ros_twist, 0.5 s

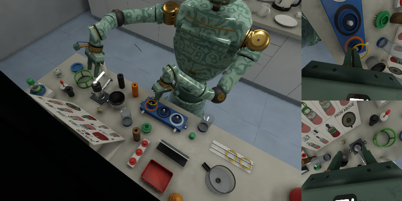R 591 -413 248, 37 -10 -92, -32 -95 -3, 60. L 457 -87 93, 26 -17 -95, 84 -46 31, 4. Base. Camera 965 167 898, -49 -28 -82, -54 84 3

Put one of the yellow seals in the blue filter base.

right_twist: {linear: {x: 0.000, y: 0.000, z: 0.000}, angular: {x: 0.00, y: 0.00, z: 0.00}}
right_gripper: {position: 0.060}
left_twist: {linear: {x: -0.001, y: -0.009, z: -0.009}, angular: {x: 0.00, y: 0.00, z: -0.02}}
left_gripper: {position: 0.000}
cmd_vel: {linear: {x: 0.000, y: 0.000}, angular: {z: 0.000}}
